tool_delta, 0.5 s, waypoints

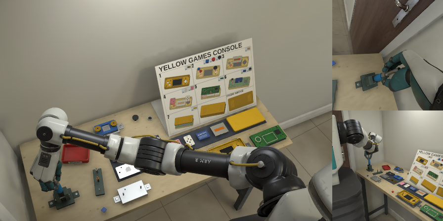R -318 1053 482, 0 100 0, -30 0 -95, 10, tips 15 33 124, 24 59 125, 7 58 125, -10 40 60, -21 40 54. Base. Camera 1993, 3 80 60, 100 -4 0

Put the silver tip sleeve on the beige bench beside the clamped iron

R500500474500500500490t501509497i499494498m499496498r500502496l500501498 B500500500
